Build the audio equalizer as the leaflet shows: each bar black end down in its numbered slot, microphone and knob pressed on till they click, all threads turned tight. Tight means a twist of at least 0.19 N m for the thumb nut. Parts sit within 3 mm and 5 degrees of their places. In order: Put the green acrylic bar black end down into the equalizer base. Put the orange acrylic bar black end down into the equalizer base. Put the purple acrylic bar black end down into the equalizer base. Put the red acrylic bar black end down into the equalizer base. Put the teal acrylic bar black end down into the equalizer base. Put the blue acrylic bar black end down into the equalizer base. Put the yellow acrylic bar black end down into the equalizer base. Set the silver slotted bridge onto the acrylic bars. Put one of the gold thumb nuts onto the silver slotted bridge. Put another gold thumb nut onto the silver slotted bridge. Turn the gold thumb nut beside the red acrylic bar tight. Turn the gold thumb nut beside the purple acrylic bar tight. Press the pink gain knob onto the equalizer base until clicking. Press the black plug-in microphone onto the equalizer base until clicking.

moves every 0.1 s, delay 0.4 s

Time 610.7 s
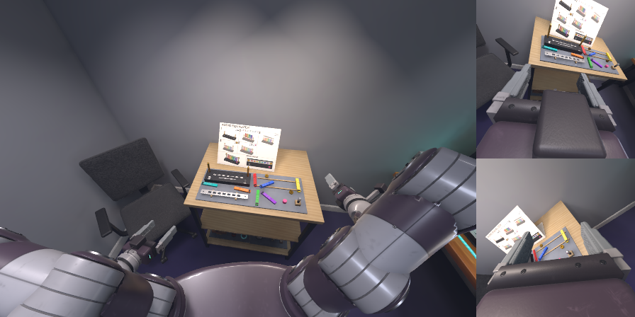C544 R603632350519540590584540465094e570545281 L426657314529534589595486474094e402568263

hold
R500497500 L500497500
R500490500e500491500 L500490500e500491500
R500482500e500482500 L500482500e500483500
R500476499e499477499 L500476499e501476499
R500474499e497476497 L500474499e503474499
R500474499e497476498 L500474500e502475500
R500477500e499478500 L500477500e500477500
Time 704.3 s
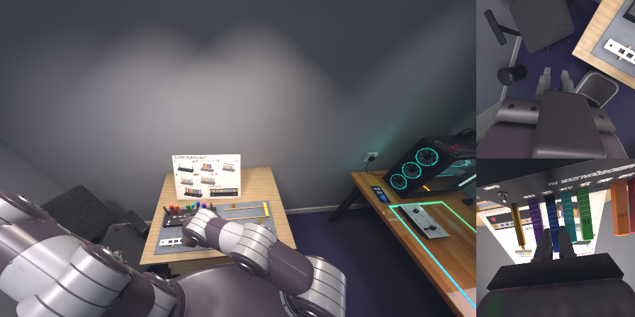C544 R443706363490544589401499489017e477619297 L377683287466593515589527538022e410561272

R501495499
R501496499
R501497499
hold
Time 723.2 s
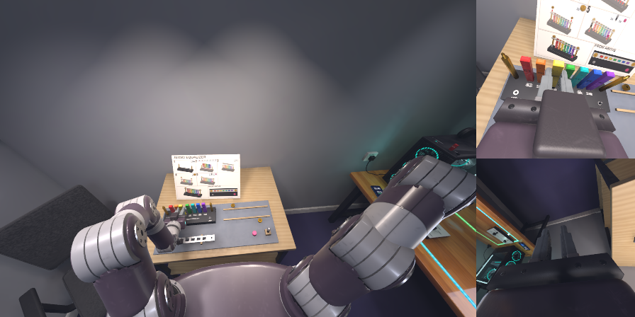C544 R611682310530593522405526519022e587560293 L421703357491545589600500510017e427608301

hold
L500499499
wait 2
L499499500
L499499502
L498499504501500500500
L498499504
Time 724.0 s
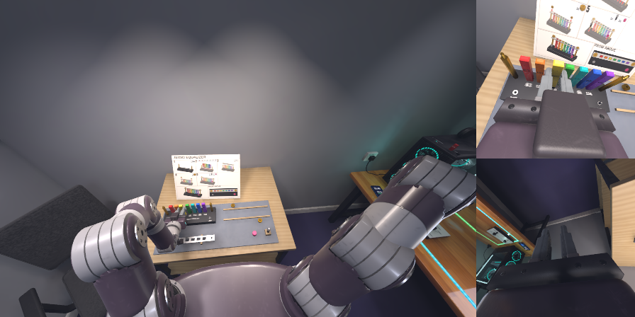C544 R611682310530593522405526519022e587560293 L421703357491545589600500510017e428609302

L498499504
L498499504501501500500
L499500504
L499502502
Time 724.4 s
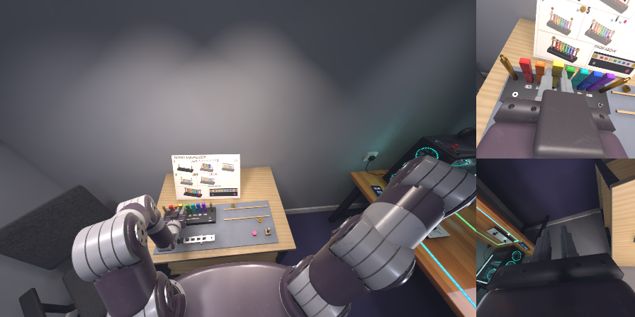C544 R611682310530593522405526519022e587560293 L421703358491544589600500510017e428609302

L499504500
L499504500
L499504500
L500504499
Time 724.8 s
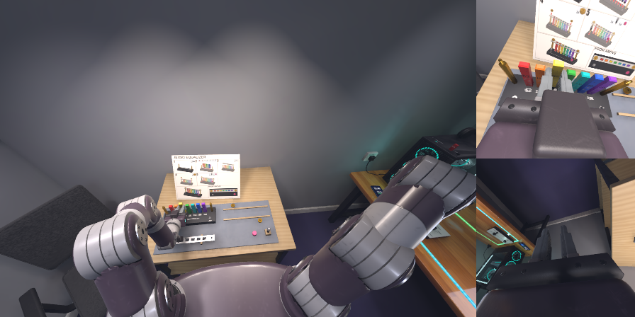C544 R611682310530593522405526519022e587560293 L420704360492543590600500509017e427610303

L500504498
L500505499
L500505499
L500504499
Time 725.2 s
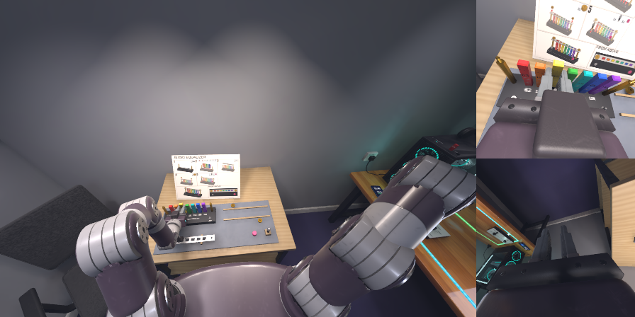C544 R611682310530593522405526519022e587560293 L420706361492543590600500509017e427612303

L500504499
L500504499
L500503499
hold
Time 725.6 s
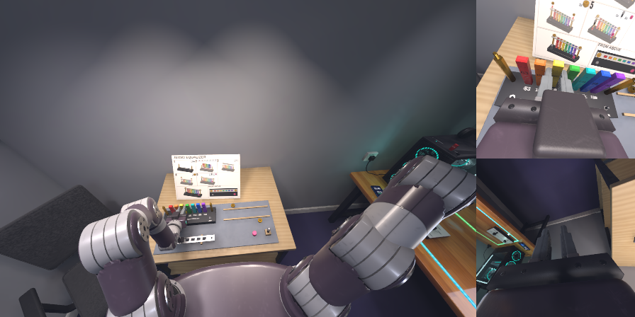C544 R611682310530593522405526519022e587560293 L420708361492543590600500509017e427614303

hold
hold
L500500499500500500510
L500500499500500500505
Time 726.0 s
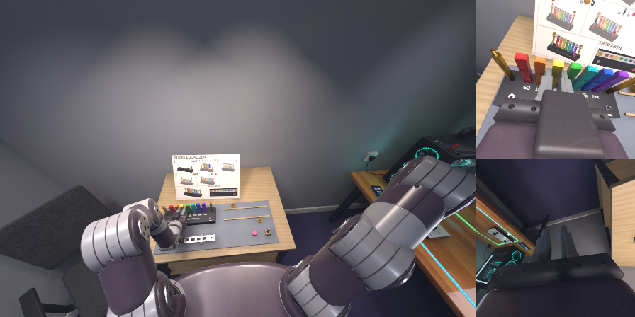C544 R611682310530593522405526519022e587560293 L420709361492543590600500509017e427616304

hold
L499500499
L500498494
L501495484
L504495480497502503500
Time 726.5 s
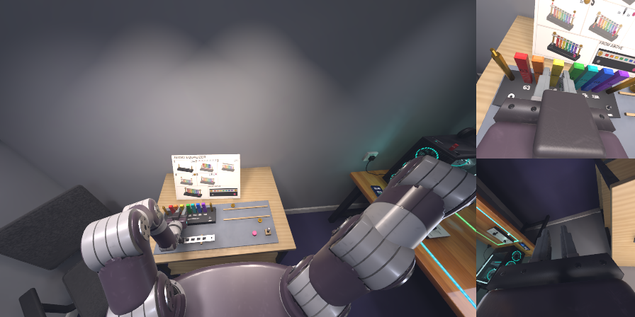C544 R611682310530593522405526519022e587560293 L420710361492543590600500509022e427616303

L507499484493504506500
L510505488488507510500
L513508490483510514500
L515509489481513515500
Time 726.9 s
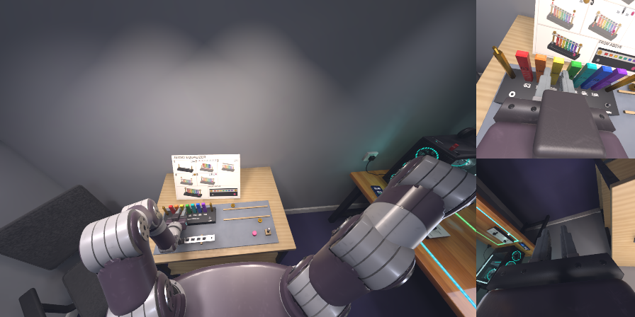C545 R611682310530593522405526519022e587560293 L421709358492543590600500509022e426615302

L515510487480514515500
L514510485480514514500
L513509485480515513500
L512508484479516512500
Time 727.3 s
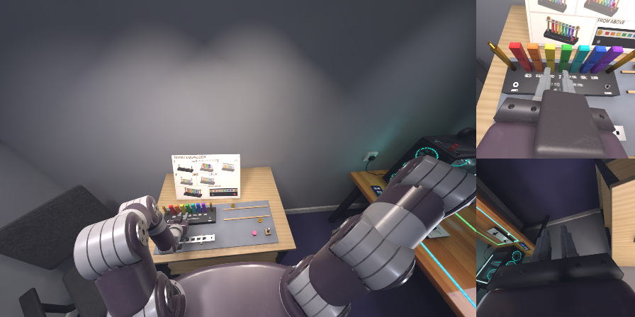C544 R611682310530593522405527519022e587560293 L425711352493557582599515498022e429609303

L511507483479516511500
L511506481479517509500
L510505481478517507500
L508504480477517505500
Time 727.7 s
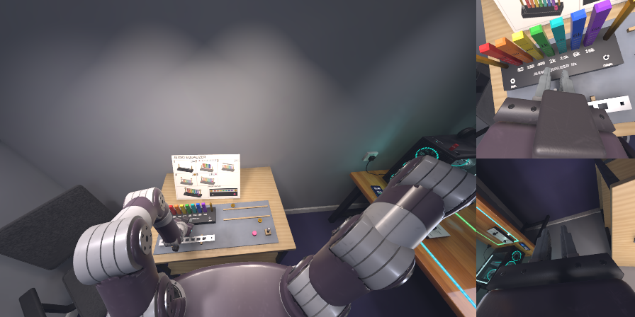C544 R611682310530593522405526519022e587560293 L432716346495579561589531467022e437600306

L507503480477517503500
Re499500500 L507502480477516501500e503494517
L506500481477516500500
L503499482478517502500
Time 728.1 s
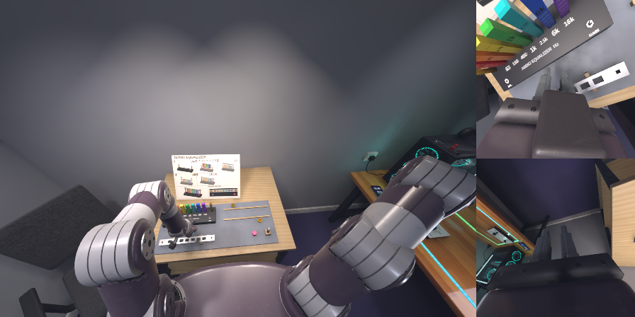C544 R611682310530593522405526519022e587560293 L436718339495592538576528441022e440596307

L500497485480519506500e512504509
L498496487484519511500e519504508
L496496491490520516500
L495496495496520518500
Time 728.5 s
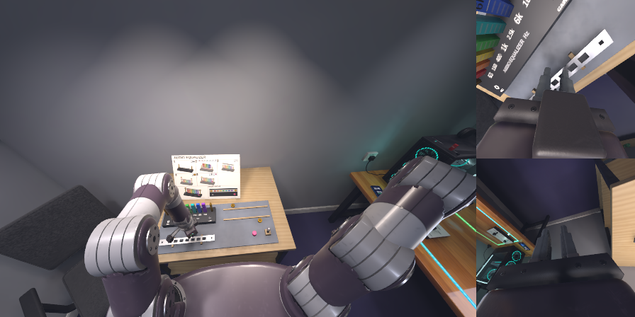C544 R611683310530593522405526519022e587560292 L440719330499600502555503416022e443594313

L495495498501519518500
L495498500504516515500
L495502500504511510500
L495505500503506506500
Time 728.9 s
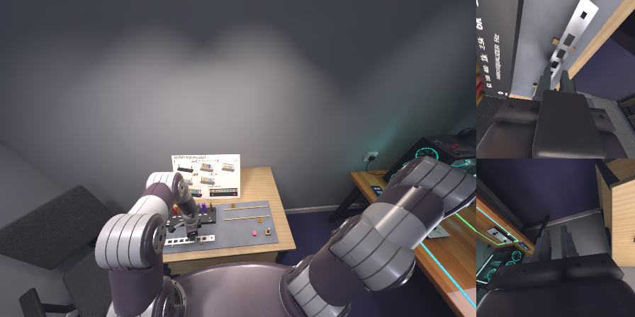C545 R611683310530593522405526519022e587560292 L439718326483597485533491406022e450595314

L496505499
L497503499
L498501499
hold
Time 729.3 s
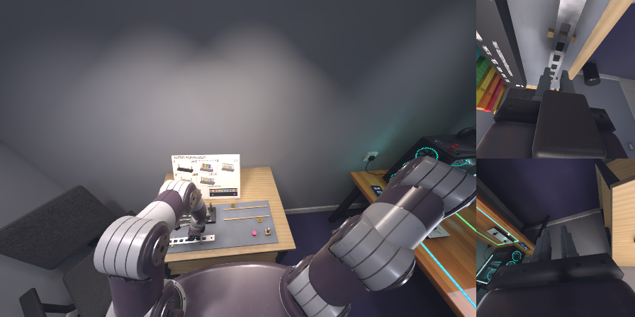C544 R611683310530593522405526519022e586560293 L437717326460591494512499401022e458598309

L499500499
hold
hold
hold
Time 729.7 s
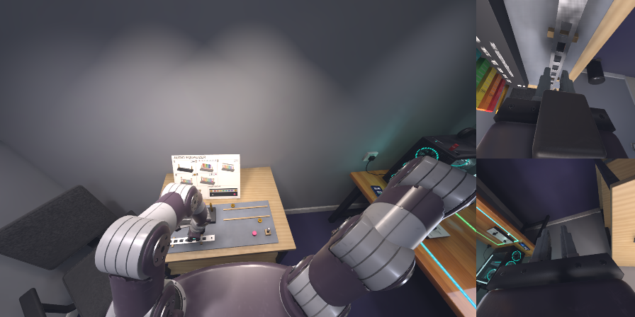C544 R611683310530593522405526519022e587560292 L436719326458590496510500401022e458600308

L496507499499500500521
L492515499
L490519499499500499500
L491518498
L493513498
L496507498
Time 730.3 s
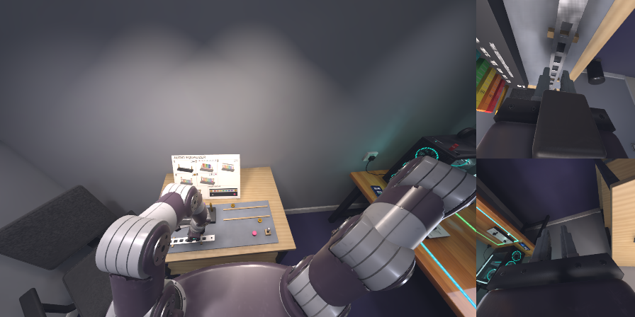C544 R611683310530593522405526519022e586560293 L435721326457590495510499401043e457603309

L498502499
L499500499
hold
hold
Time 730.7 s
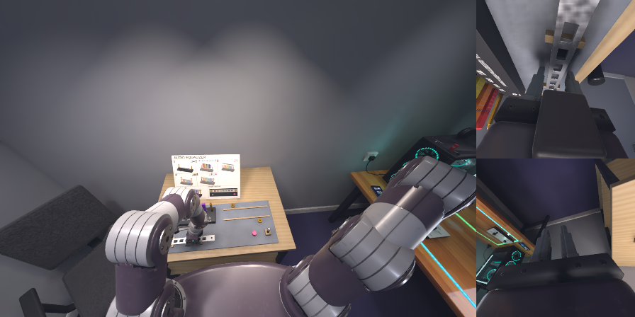C545 R611683310530593522405526519022e587560292 L432728325458591494510498401043e455608310

L499500500500500500460
L499500499500500500460
L500499499500500500471
hold
L499498500
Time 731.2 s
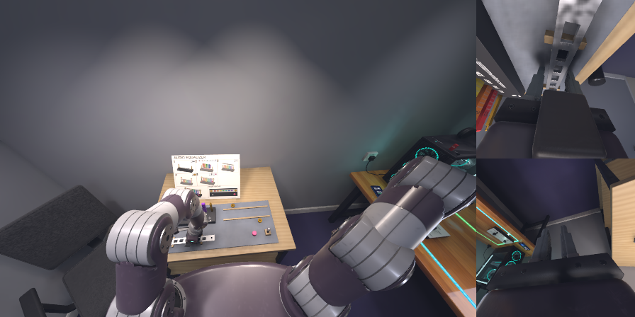C544 R611683310530593522405526519022e587560293 L432728325458591495510499401043e455609310

L499489500
L499478503
L498467510
L497460518
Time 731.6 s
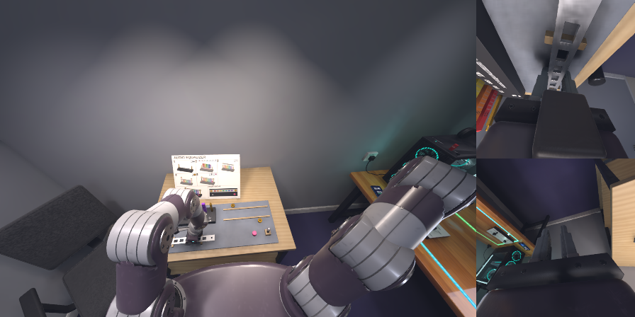C544 R611683310530593522405526519022e587560292 L432728325458591494510498401030e455609310

L497458524501500500500
L496459528
L496461531
L496464534
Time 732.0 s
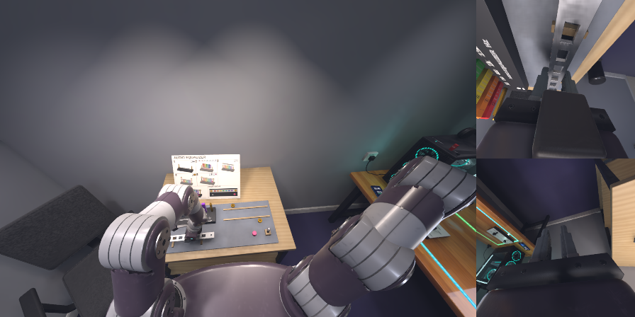C544 R611683310530593522405526519022e587560293 L431718329458591495510499400030e454598310

L496467538
L496473539501500501500
L496483539
L496495534
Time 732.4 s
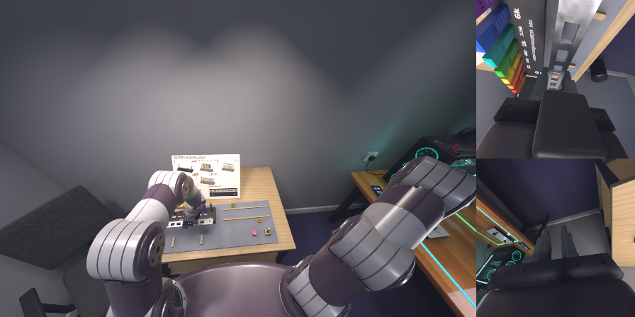C544 R611683310530593522405526519022e587560293 L430701341458591496510500400030e453586312

L497505523
L498511512
L499510504
L499506499501500500500
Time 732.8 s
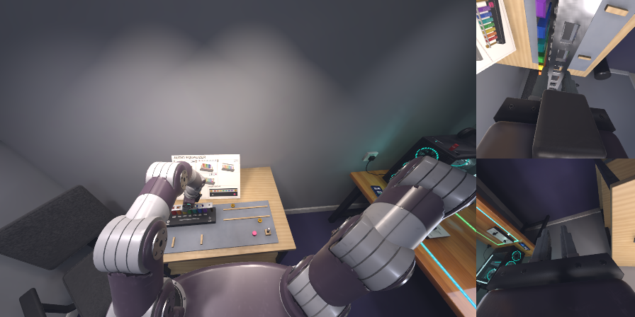C544 R611683310530593522405526519022e587560292 L429692356458591496510500400030e452585315

hold
L499501499
hold
hold
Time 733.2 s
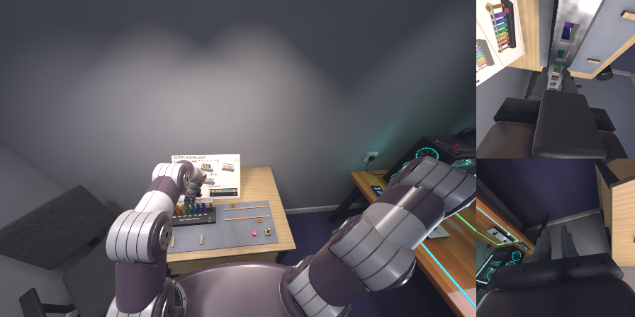C545 R611683310530593522405526519022e587560292 L428696363458591496510500400030e452591319

hold
L500499498
hold
hold
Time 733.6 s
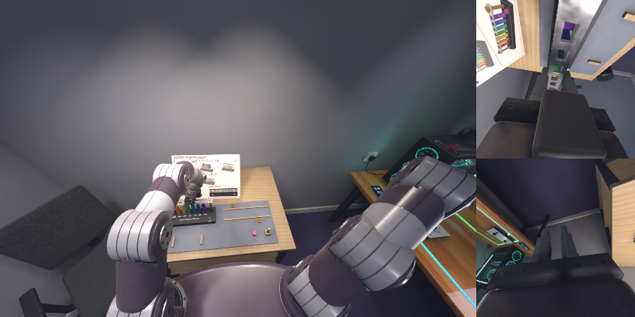C544 R611683310530593522405526519022e587560292 L428696363458591496510501401030e452591319

L499500499
L499502498
L499504497
L499505497
L499504498
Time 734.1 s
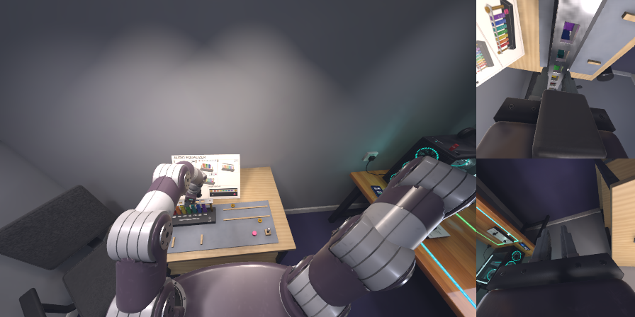C544 R611683310530593522405526519022e587560292 L428696363458591496510501401030e452591319

L500504499
L500504499
L499504499
L499505499
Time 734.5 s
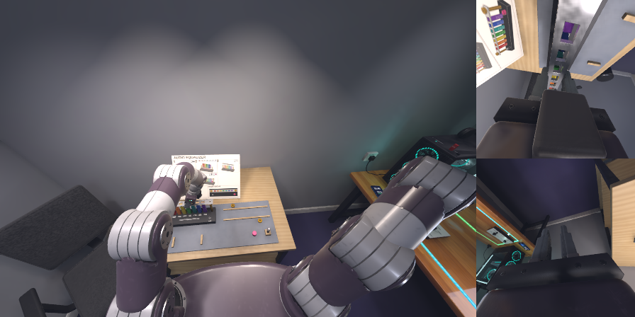C545 R611683310530593522405526519022e587560292 L428698362458591496510501401030e452593320

L499505499
L500504499
L500503499
L499503498
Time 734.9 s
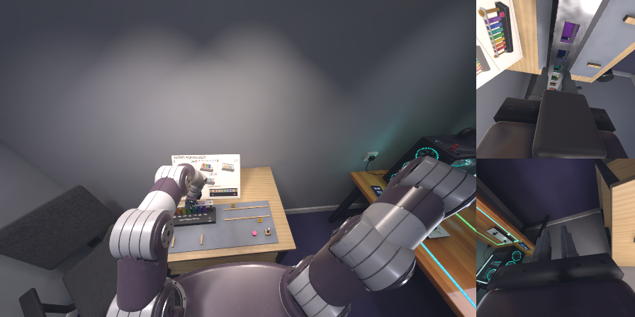C545 R611683310530593522405526519022e587560292 L428700362458591496510501401030e452594320

L499503498
L499502499
hold
L499502499
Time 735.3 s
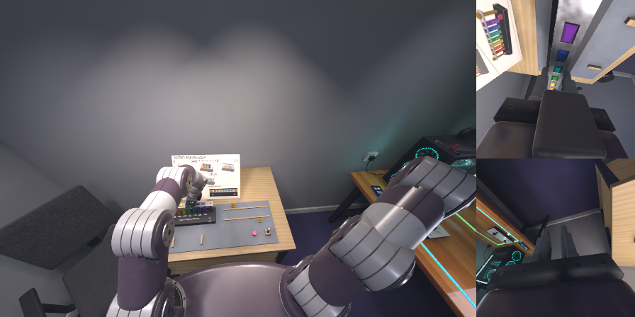C545 R611683310530593522405526519022e587560292 L428703362458590496510501401030e452596321

hold
L499499499
hold
hold
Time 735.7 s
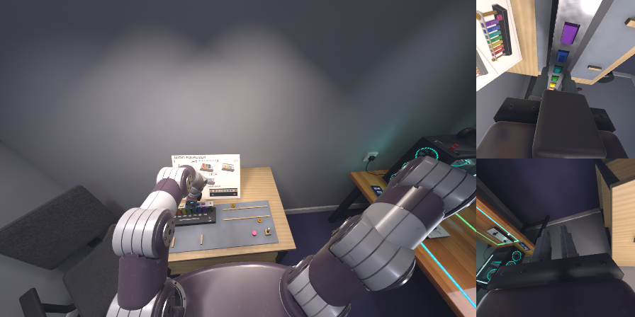C544 R611683310530593522405526519022e587560293 L428703362458591496510501401030e452597321

hold
hold
hold
L500500499500500500512
hold
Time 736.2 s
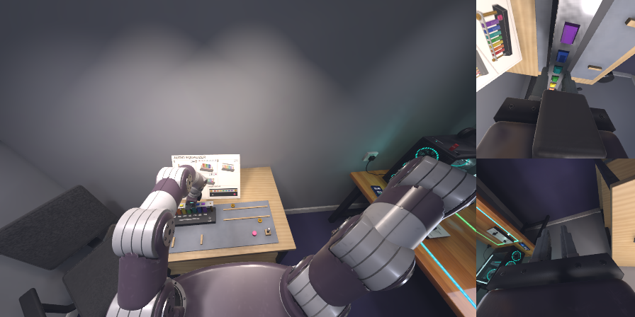C545 R611683310530593522405526519022e587560292 L428703362458591496510501401030e452596321

hold
L499499498
L499496498
L499485499
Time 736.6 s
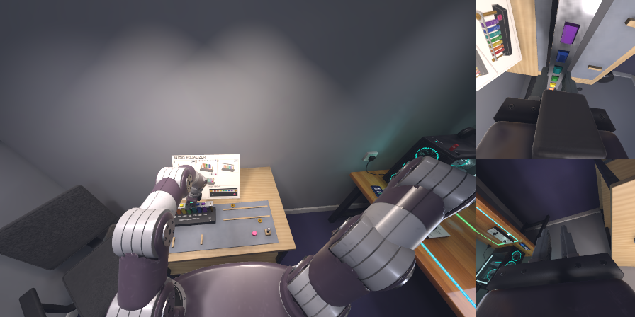C544 R611683310530593522405526519022e587560292 L428703362458591496510501401042e452597321

L503476500502497499500
L513471503505491498500
L523473506507484496500
L530480509509478495500
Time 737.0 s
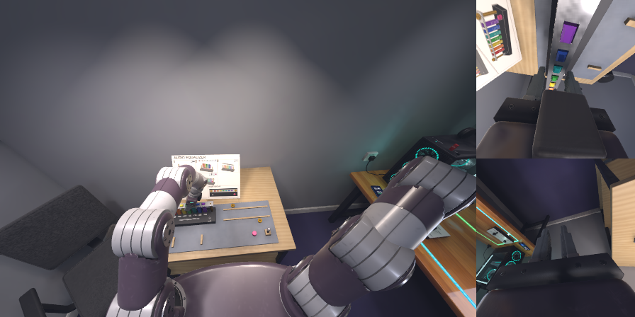C545 R611683310530593522405526519022e587560292 L428701362458591496510501401042e452595320

L534490510510476494500
L535498510510475494500
L536502509509474493500
L536506509508473493500
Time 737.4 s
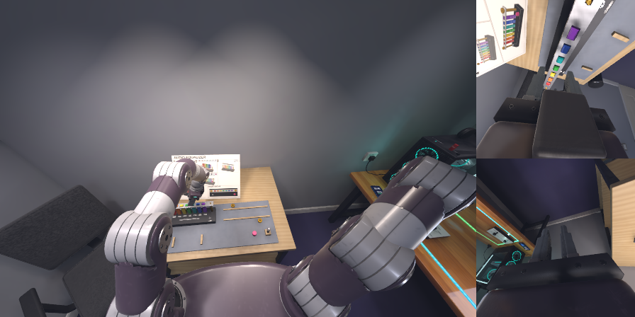C544 R611683310530593522405526519022e587560293 L435691364462592497526508404042e454588318

L536509508508474492500
L537511509508474492500
L537513508507474492500
L537516508506474492500
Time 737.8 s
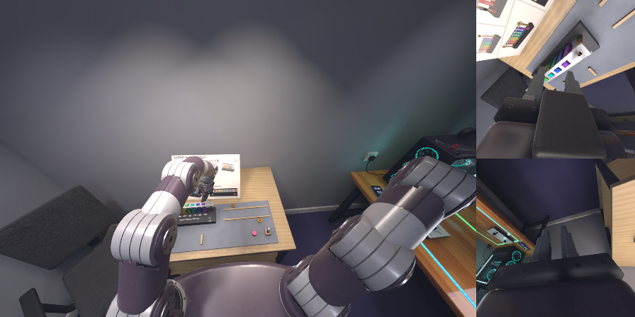C545 R611683310530593522405526519022e586560292 L452691369472596498564517425042e461589319

L537519508505474492500
L537522507504473492500
L537526506504474491500
L536532506503474491500
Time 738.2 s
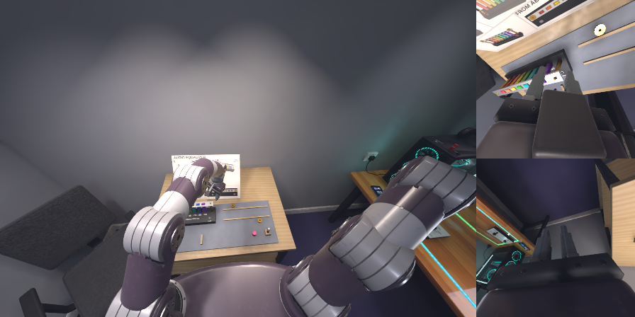C545 R611683310530593522405526519022e586560292 L466696373481598499586516452042e465594320

L532536506503477492500
L521533504502484494500
L512526501501491496500
L505516500
